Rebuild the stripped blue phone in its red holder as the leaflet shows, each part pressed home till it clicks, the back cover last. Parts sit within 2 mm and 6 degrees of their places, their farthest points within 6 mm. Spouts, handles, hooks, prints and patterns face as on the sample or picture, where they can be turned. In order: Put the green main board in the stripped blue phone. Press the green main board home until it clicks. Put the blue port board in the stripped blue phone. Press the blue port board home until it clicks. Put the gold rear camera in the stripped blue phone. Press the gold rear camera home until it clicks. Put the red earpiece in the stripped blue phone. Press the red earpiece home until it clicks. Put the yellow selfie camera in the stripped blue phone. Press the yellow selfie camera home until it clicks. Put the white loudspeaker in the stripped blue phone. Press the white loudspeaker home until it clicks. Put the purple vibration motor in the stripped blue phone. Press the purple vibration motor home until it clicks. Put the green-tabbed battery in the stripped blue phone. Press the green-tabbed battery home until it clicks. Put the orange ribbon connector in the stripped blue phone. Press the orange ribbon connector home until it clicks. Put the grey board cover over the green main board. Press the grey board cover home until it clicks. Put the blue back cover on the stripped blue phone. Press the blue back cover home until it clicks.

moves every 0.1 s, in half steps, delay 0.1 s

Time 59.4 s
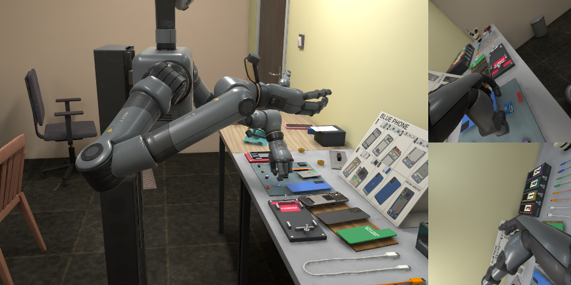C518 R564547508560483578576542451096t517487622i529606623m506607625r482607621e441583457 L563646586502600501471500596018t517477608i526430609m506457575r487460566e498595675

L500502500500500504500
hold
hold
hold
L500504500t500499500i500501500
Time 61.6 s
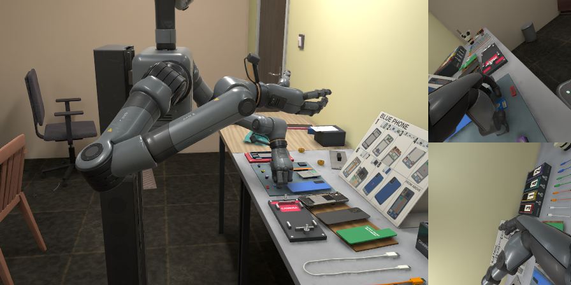C518 R564547508560483578576542451096t517487622i529606623m506607625r482607621e441583457 L563653586500600501481499598016t517477608i526431609m506457575r487460566e500595673

hold
Lt500498500i500503500
Lt500496500i500505500
Lt500496500
Lt500496500i500505500
Li500505500
Li500505500
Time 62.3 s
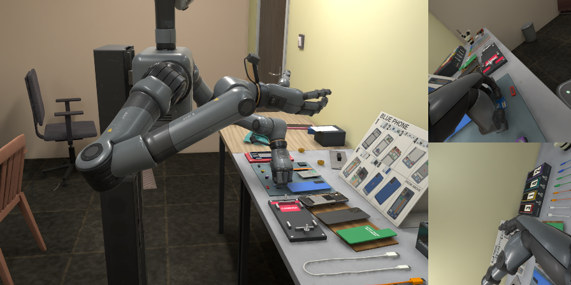C518 R564547508560483578576542451096t517487622i529606623m506607625r482607621e441583457 L563653586500600501481499598009t517472608i525437609m506457575r487460566e500595673

Lt500501499i500501499
Lt500498498i500503498m500500498r500500498
Lm500500497r500500497
Lt501496499i500504499m500500497
Lm500500497r500500497
L500502500i500505498m500500497r500500497
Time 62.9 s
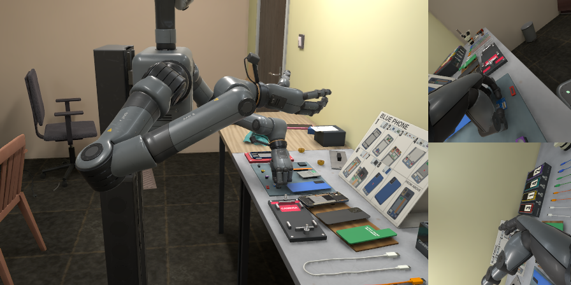C518 R564547508560483578576542451096t517487622i529606623m506607625r482607621e441583457 L563653586500600501481499598009t517473608i525437609m506456572r487460564e500595673

Lm500500497
L500500500m500500497r500500497
L500494500
L499484502500498500500m500500497r500499498
L500472504501494498500
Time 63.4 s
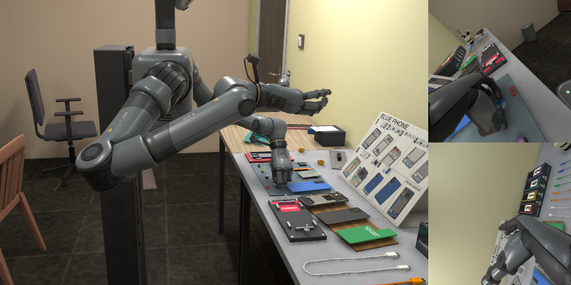C518 R564547508560483578576542451096t517487622i529606623m506607625r482607621e441583457 L563652586500600501480499598009t517473608i525438609m506456567r487460559e500595674

L498468511500486500500
L496468523500472500500
L492470533500458500500
L492474542500448500500
L490480548500444500500
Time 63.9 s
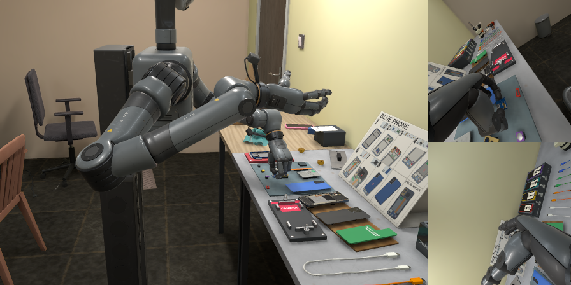C518 R564547508560483578576542451096t517487622i529606623m506607625r482607621e441583457 L562644592500600501456499590009t517473608i525438609m506456565r487459559e490594679

L490484548500440500500
L490488548500438500500
L490492548500440500500
L492496549500440500500
L493498547500440500500
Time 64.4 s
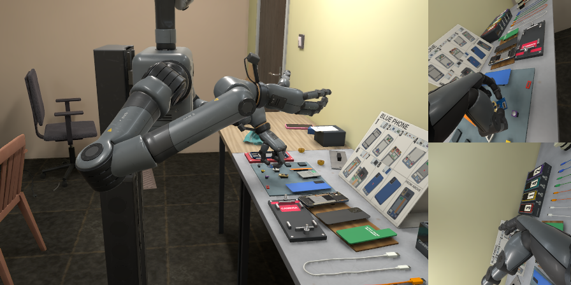C518 R564547508560483578576542451096t517487622i529606623m506607625r482607621e441583457 L559640605499600501415499552009t517473608i525438609m506456565r487459559e472598678

L490498548500438500500
L490500548500438500500
L491500546502440501500
L490502548502440501500
L492502549503440499500
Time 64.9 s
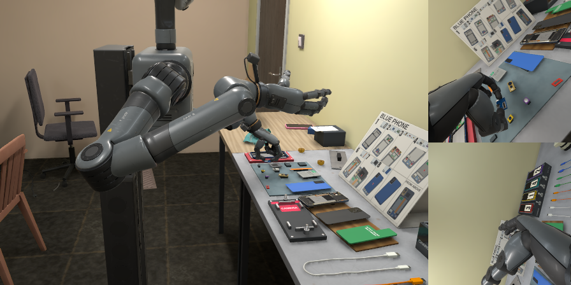C518 R564547508560483578576542451096t517487622i529606623m506607625r482607621e441583457 L557639618499600500400499497009t517473608i525438609m506456565r487459559e460606670

L490502548502438501500
L491502546500438500500
L491502546500438500500
L491504546502440501500
L491506546501440503500
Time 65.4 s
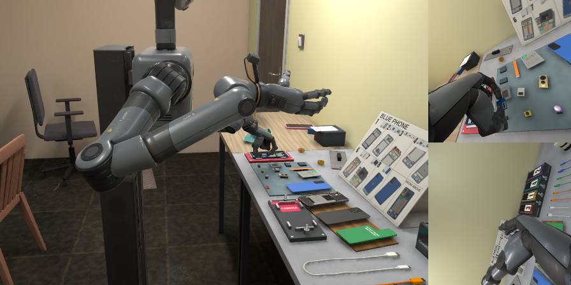C518 R564547508560483578576542451096t517487622i529606623m506607625r482607621e441583457 L554639631500600499418500442009t517473608i525438609m506456565r487459559e457612658

L491506546501440503500
L491506546502440501500e518518462
L491508546500438500500e522518464
L492510544500438500500e525518462
L492512544501440503500
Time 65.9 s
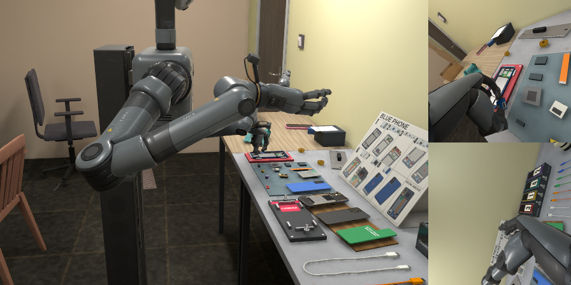C518 R564547508560483578576542451096t517487622i529606623m506607625r482607621e441583457 L552641645501600499463500407009t517473608i525438609m506456565r487459559e461618648

L493514547501440503500e529514452
L493516547500442500500e528514449
L492518542500446500500e527512446
L493518535502454501500e528510442
L496518523502468501500e522506455
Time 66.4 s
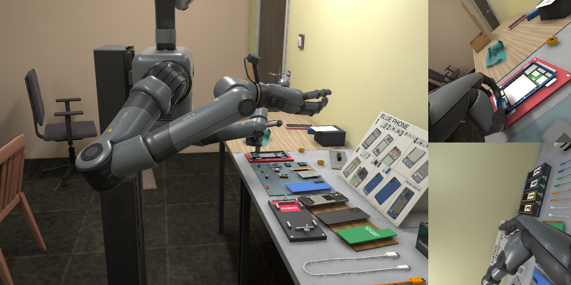C518 R564547508560483578576542451096t517487622i529606623m506607625r482607621e441583457 L550645657500600499517499401009t517473608i525438609m506456565r487459559e468621633

L496516514502482501500e512502477
L499508506500492500500
hold
hold
hold
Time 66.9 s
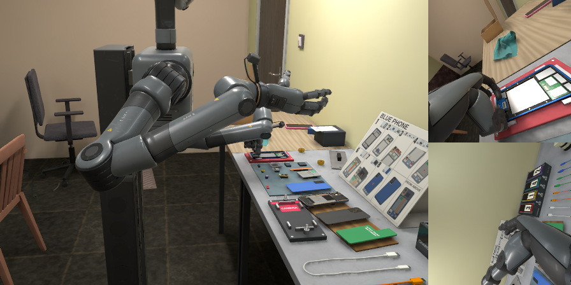C518 R564547508560483578576542451096t517487622i529606623m506607625r482607621e441583457 L549647659500600500529500404009t517473608i525438609m506456565r487459559e470621630

hold
L499506502
L498512503498502499500
L498512503
L501508503
hold
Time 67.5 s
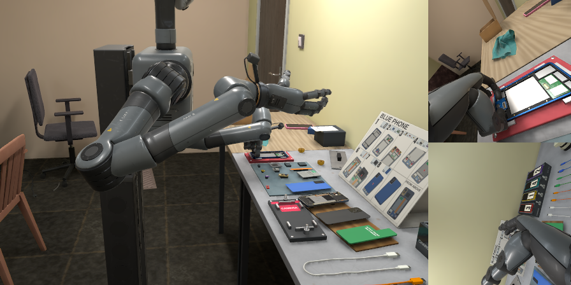C518 R564547508560483578576542451096t517487622i529606623m506607625r482607621e441583457 L549650660501600499528499404009t517473608i525438609m506456565r487459559e469621630

hold
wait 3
Lt500498499i500502499
Lt499500500i500501500
Lt500501500i500499500
Lt500502500i500498500
